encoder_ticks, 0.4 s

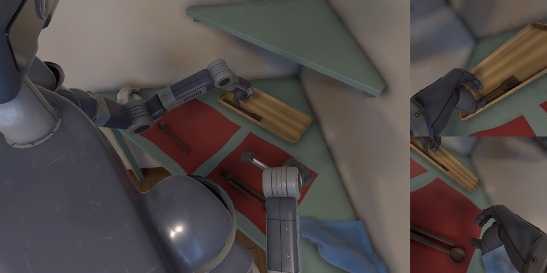R joints 89 49 -100 127 29 -76 36, 403 -248 92, 0 0 -100, 100 -2 0, 35, tips 14 22 125, 24 72 125, 6 71 126, -10 40 66, -21 40 59. L joints 3 43 -34 68 5 -71 29, 632 68 45, 0 0 -100, -100 2 0, 20, tips 15 -29 124, 23 -64 126, 6 -64 125, -10 -40 66, -21 -39 59. Torso joints 554. Base. Camera 30 -307 776, 42 41 -81, 65 -76 -5
3058,2608,911,3492,2381,1179,2460,35,14,22,125,24,72,125,6,71,126,-10,40,66,-21,40,59,2082,2534,1664,2819,2111,1235,2374,20,15,-29,124,23,-64,126,6,-64,125,-10,-40,66,-21,-39,59,554,0,0,2048

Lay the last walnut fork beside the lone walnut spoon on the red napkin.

3058,2608,912,3492,2381,1179,2460,35,15,22,125,23,72,125,6,71,126,-10,40,65,-21,39,59,2077,2540,1666,2795,2111,1255,2375,20,15,-29,124,24,-65,125,6,-64,125,-10,-40,66,-21,-39,59,554,0,0,2048
